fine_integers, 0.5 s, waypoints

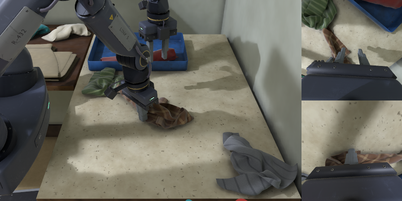R 459 22 15, 11 9 -99, -57 82 1, 0. L 522 182 132, 0 -1 -100, 94 35 -1, 40. Base. Camera 398 -712 611, 9 80 -59, 99 -11 0
45862,2228,1488,-8924,28772,765,0,52239,18150,13182,-17924,-25789,111,4011,0,0,0

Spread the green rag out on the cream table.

45935,2261,1021,-8952,28869,698,353,52244,18152,13177,-17923,-25789,112,4011,0,1,0
